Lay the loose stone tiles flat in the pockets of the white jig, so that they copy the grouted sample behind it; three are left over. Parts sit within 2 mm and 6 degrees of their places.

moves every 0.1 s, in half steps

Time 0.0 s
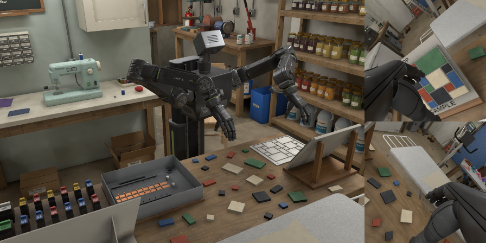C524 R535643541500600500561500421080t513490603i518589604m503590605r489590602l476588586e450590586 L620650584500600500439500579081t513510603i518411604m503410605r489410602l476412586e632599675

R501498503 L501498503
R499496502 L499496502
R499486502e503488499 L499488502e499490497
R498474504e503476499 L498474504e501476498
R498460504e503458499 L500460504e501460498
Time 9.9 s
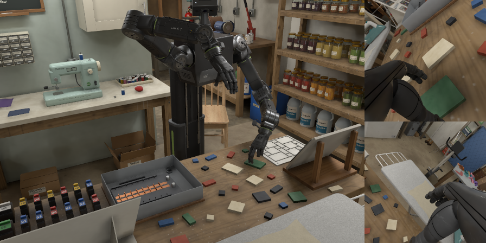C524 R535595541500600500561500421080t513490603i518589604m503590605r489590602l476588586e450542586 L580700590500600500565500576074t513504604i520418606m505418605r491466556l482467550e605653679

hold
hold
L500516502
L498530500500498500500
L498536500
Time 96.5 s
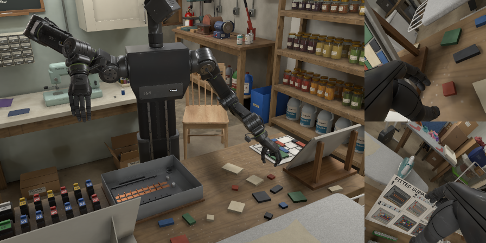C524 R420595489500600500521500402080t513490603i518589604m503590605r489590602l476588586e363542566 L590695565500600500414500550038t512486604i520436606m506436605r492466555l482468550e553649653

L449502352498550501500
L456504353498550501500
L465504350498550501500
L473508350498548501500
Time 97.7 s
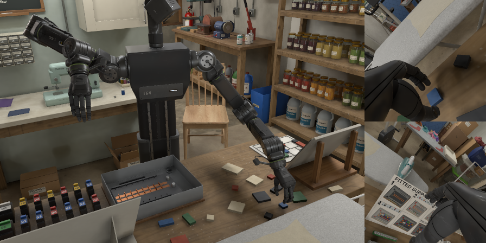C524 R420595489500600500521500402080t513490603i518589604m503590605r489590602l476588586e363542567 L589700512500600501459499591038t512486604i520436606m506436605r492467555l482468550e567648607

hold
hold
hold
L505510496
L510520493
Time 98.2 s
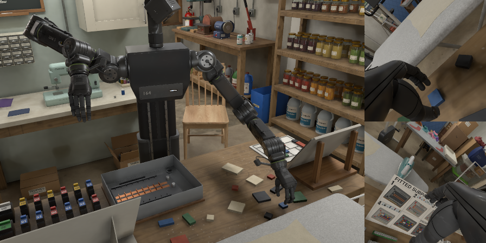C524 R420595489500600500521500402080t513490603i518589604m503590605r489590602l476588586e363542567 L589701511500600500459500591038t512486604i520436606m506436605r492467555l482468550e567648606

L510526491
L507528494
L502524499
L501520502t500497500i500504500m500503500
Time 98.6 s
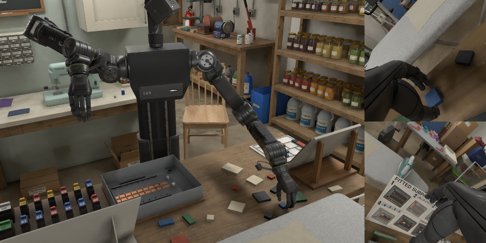C524 R420595489500600500521500402080t513490603i518589604m503590605r489590602l476588586e363542567 L591705510500600500460500591038t512486604i520436606m506436605r492467555l482468550e566648604

L499514502t500491500i500509500m500509500
Lt500498500i500502500m500501500
Lt500493499i499504499m500503499r500500499l500499499
Lt500497500i500505500m500505500r499500500l500499500
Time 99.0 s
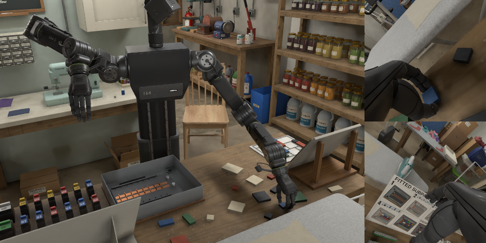C524 R420595489500600500521500402080t513490603i518589604m503590605r489590602l476588586e363542567 L590707510500600500460500591026t513480604i520442605m506441605r492466555l482467550e566649603

L501500502t500496500m500505500
Lt500501500i500501500m499500500r500500501
Lt501494499i499501499m500501499
Lt501489497i499504498m500503498r500500498l500500498
L499498502t501486496i499506498m500506498
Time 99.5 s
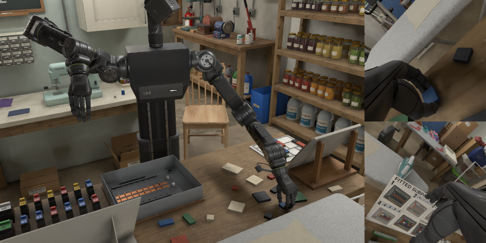C524 R420595489500600500521500402080t513490603i518589604m503590605r489590602l476588586e363542567 L591707510500600500459500591023t513479604i520443605m505443605r492467555l482467550e566649603

L499488502r500500497l501500498
L499472504t501487497i499507498m499506498r500500498l501500498
L499450513r500500498
L501430525m500507498r500500498l500500498
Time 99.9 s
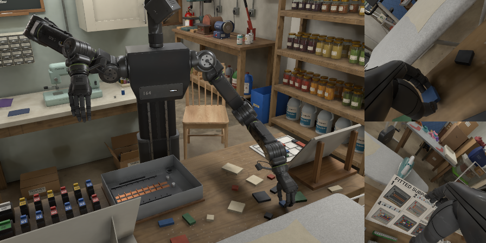C524 R420595489500600500521500402080t513490603i518589604m503590605r489590602l476588586e363542567 L591704510500600500459500591022t513478604i520443605m505443605r492467552l482467547e567648605

L504406544r500500498l500500498
L512388563
L519382580500502500500m500506498r500500498l500500498
L527382592500504500500
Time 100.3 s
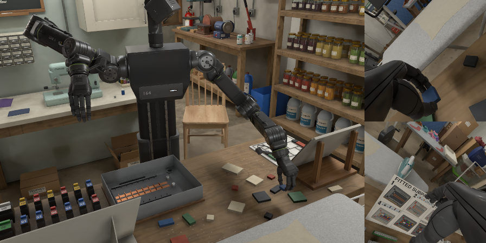C524 R420595489500600500521500402080t513490603i518589604m503590605r489590602l476588586e363542567 L592688518500600499459501591022t513478604i519444605m506443605r492467550l482467545e573644615

L530390604
L534396611502504501500r500499499l500499499
L536404619502504501500
L539412622502506501500
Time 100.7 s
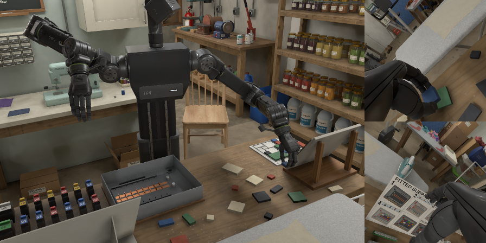C524 R420595489500600500521500402080t513490603i518589604m503590605r489590602l476588586e363542567 L598672535500600499461501592022t513478604i520444605m506443605r492466548l482466543e581634631

L543422627
L544432631r500499499l500499499
L548446638
L551458641502502499500
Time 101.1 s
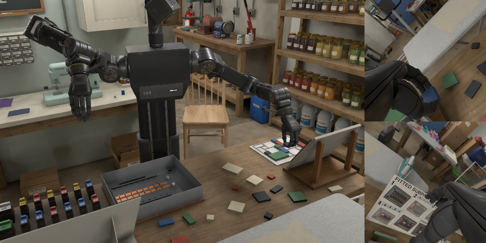C524 R420595489500600500521500402080t513490603i518589604m503590605r489590602l476588586e363542567 L604661555499600499463501593022t513478604i520444605m506443605r492465547l482465543e578628649

L557474646
L557488648i500506499r499499499
L559506647
L559522645502498499500
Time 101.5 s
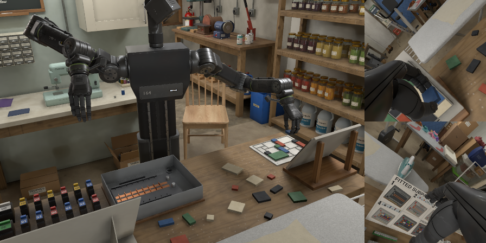C524 R420595489500600500521500402080t513490603i518589604m503590605r489590602l476588586e363542566 L613658577500600499463501593022t513478604i520443605m506443605r491464547l481465542e569629662

L559540641
L558556635502496499500
L557572627500494500500
L557584619
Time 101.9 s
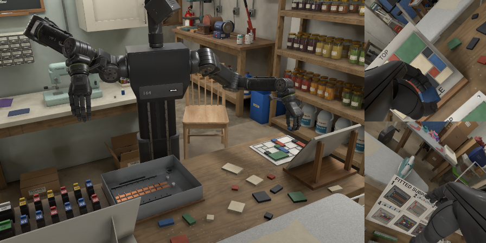C524 R420595489500600500521500402080t513490603i518589604m503590605r489590602l476588586e363542566 L622666597500600500462500593022t513478604i520444605m506443605r491464547l481465542e560630669

L558598608502494499500
L559606597501494498500
L560614587501492498500
L561616576
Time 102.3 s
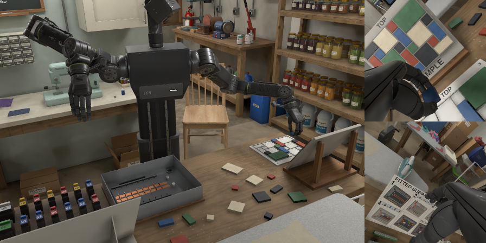C524 R420595489500600500521500402080t513490603i518589604m503590605r489590602l476588586e363542566 L631682613499600499459500591022t513478604i520444605m506443605r491464547l481465542e558634668

L561606560501494498500
L558590544
L548564530502496499500
L537540519
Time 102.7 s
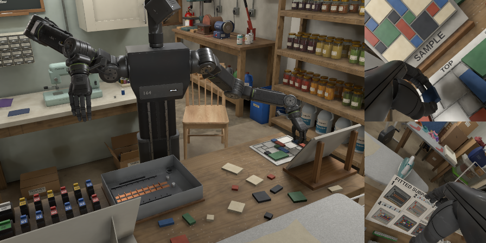C524 R421595489500600500521500402080t513490603i518589604m503590605r489590602l476588586e363542566 L640697621500600499457500590022t513478604i520444605m506443605r491464547l481465542e563637660

L522520510
hold
hold
hold
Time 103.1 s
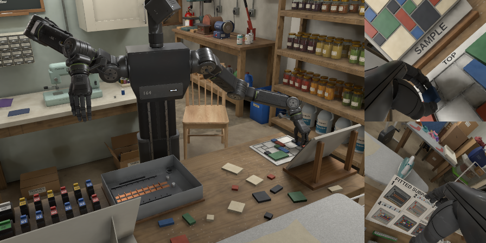C524 R421595489500600500521500402080t513490603i518589604m503590605r489590602l476588586e363542566 L643700623499600500457500590022t513478604i520444605m506443605r491464547l481465542e566637657

hold
L502512499499498498500
L502524499
L502528499499498498500
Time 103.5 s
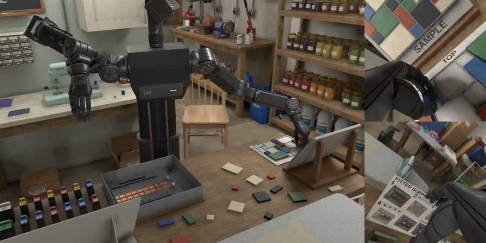C524 R421595489500600500521500402080t513490603i518589604m503590605r489590602l476588586e363542566 L644702622500600500456500590022t513478604i520444605m506443605r491464547l481465542e566637656

L501524502
L500514500
L499508502t501490498i499505499m499505499
Lt500497500i500502500m500502500
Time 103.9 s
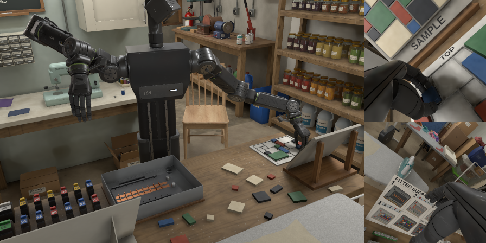C524 R421595489500600500521500402080t513490603i518589604m503590605r489590602l476588586e363542566 L644704623500600500456500590023t513479604i520444605m505443605r491464547l481465542e566638654

L498502501t500501500i500499500m500499500
Li500498500m500498500
Lt500501500i500498500m500498500
Lt500502500i500497500m500497500
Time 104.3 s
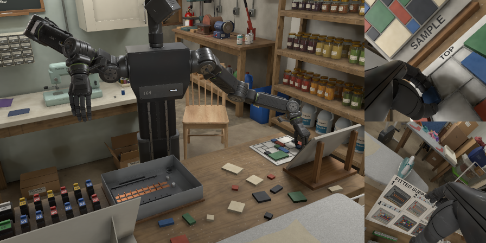C524 R421595489500600500521500402080t513490603i518589604m503590605r489590602l476588586e363542566 L644705622500600500456500590027t512481605i520442606m506441606r491464547l481465542e566638654

Lt500503500i500497500m500497500
hold
Lr500500502l500501503
Li500499500r500501503
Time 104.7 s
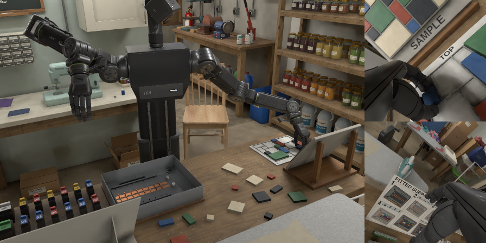C524 R421595489500600500521500402080t513490603i518589604m503590605r489590602l476588586e363542566 L644705622500600500456500590032t512483605i520439606m506439606r491464548l481465544e566638654

Lr500502506l501502505
Lr500501503l500501502
Ll501502503
Lr500500502l501501502
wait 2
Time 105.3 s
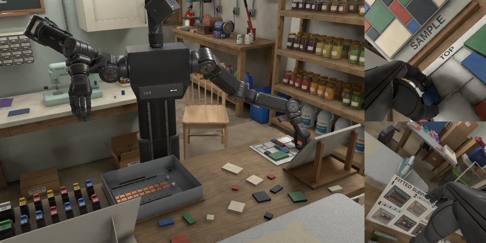C524 R421595489500600500521500402080t513490603i518589604m503590605r489590602l476588586e363542566 L644705622500600500456500590032t512483605i520438606m506439606r491466553l482468549e566638654

L499488502r500500502l500500501
L494476502
L475468501500504500500
L451464495500508500500t500502500i500498500m500497500
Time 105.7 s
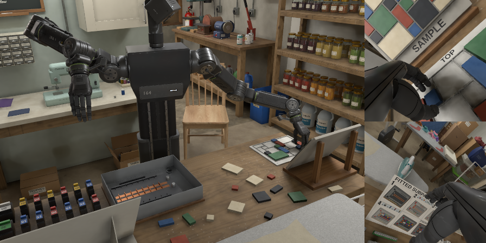C524 R421595489500600500521500402080t513490603i518589604m503590605r489590602l476588586e363542566 L642702622501600500456500590033t512483605i520438606m506439606r491466555l482468550e565638656

L421468473500514500500t500507500i500492500m500492500
L402470449500520500500t500513500i500487500m500487500
L391476425500522500500t500515500i500485500m500485500
L389480409498524501500e455506532
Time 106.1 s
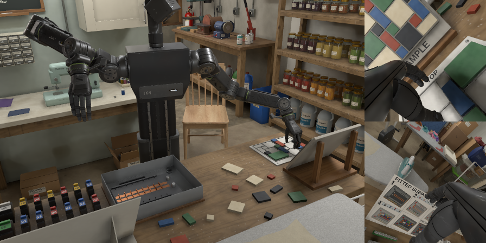C524 R420595490500600500521500402080t513490603i518589604m503590605r489590602l476588586e363542566 L628697615501600501465500594061t512497605i520423606m506424606r491466555l482468550e556639664

L390484399499526502500e466506518
L393488396499526502500e477508509
L396490391499526502500
L398492390498526501500
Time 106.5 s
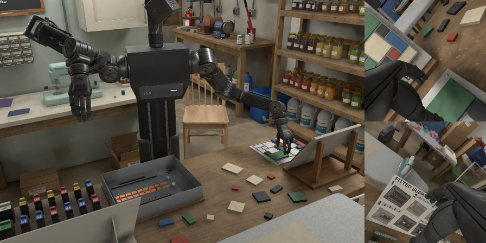C524 R420595489500600500521500402080t513490603i518589604m503590605r489590602l476588586e363542566 L612695598501600501478499598067t512501605i520421606m506421606r491466555l482468550e552640666

L399492388498526501500
L401494387498526501500
L403494386499526502500
L403496386499526502500
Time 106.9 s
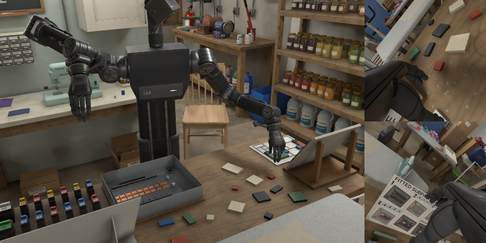C524 R420595489500600500521500402080t513490603i518589604m503590605r489590602l476588586e363542566 L597695580501600501492499600068t512501605i520421606m506421606r491466555l482468550e552643662

L405496386499526502500
L404498384498524501500
L406498383498524501500e513536428
L406498383498524501500e510538420
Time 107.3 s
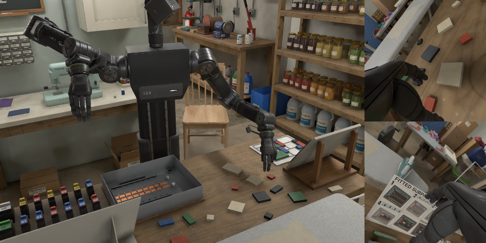C524 R420595489500600500521500402080t513490603i518589604m503590605r489590602l476588586e363542566 L582695562501600500505499600068t512501605i520421606m506421606r491466555l482468550e555647654

L408500383498526501500e510538412
L411500384498526501500e508536406
L411500384498526501500
L411502384498526501500
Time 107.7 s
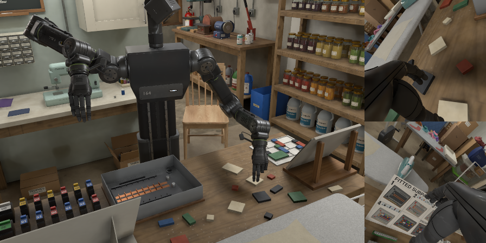C524 R420595489500600500521500402080t513490603i518589604m503590605r489590602l476588586e363542566 L568695544500600500518500598068t512501605i520421606m506421606r491466555l482468550e556653640

L412504382498524501500
L412506382500524500500
L412508382500524500500
L412510384498524501500
